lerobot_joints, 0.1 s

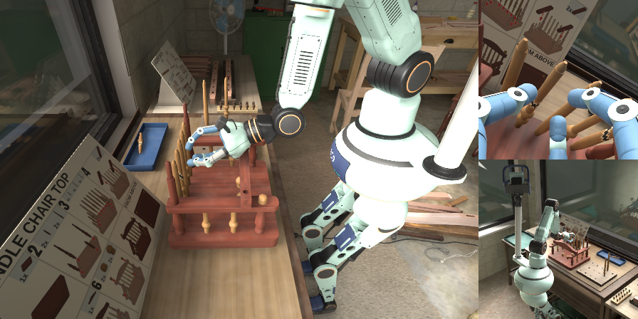R joints -24 32 134 27 -59 83, 531 143 222, 91 0 -41, 0 -100 0, 32, tips 0 -32 147, 17 10 148, -17 10 147. Torso joints 301. Base. Camera 439 707 633, -3 -79 -61, -100 3 1
{"j1.pos": -23.9, "j2.pos": 32.5, "j3.pos": 133.6, "j4.pos": 26.7, "j5.pos": -59.3, "j6.pos": 83.3, "grip.pos": 22, "thumb_x.pos": 0.0, "thumb_y.pos": -32.3, "thumb_z.pos": 147.1, "index_x.pos": 17.0, "index_y.pos": 9.7, "index_z.pos": 147.5, "middle_x.pos": -17.4, "middle_y.pos": 9.8, "middle_z.pos": 147.3, "t1.pos": 301.1, "forward.pos": 0.0, "left.pos": 0.0, "turn_left.pos": 0.0}

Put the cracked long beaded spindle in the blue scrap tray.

{"j1.pos": -23.9, "j2.pos": 32.4, "j3.pos": 133.6, "j4.pos": 26.7, "j5.pos": -59.2, "j6.pos": 83.2, "grip.pos": 16, "thumb_x.pos": 0.0, "thumb_y.pos": -33.6, "thumb_z.pos": 147.0, "index_x.pos": 9.9, "index_y.pos": 6.1, "index_z.pos": 146.5, "middle_x.pos": -10.4, "middle_y.pos": 6.4, "middle_z.pos": 146.2, "t1.pos": 301.1, "forward.pos": 0.1, "left.pos": 0.0, "turn_left.pos": 0.0}
